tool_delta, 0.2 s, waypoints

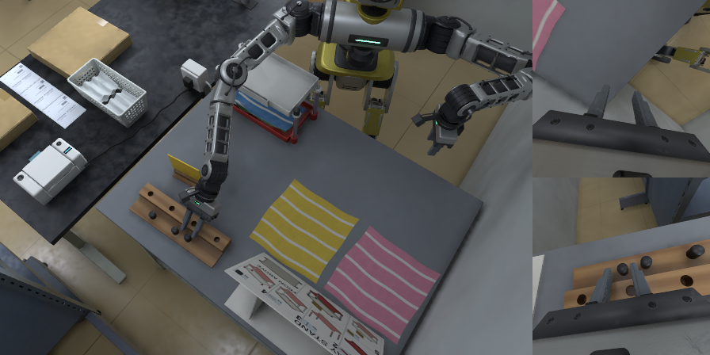R -239 1184 420, -41 69 -59, -82 0 57, 32. L 474 1023 622, 0 100 0, 16 0 99, 41. Base. Camera 1236, -1 89 45, 100 1 0

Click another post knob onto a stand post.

R499500506 B500500500
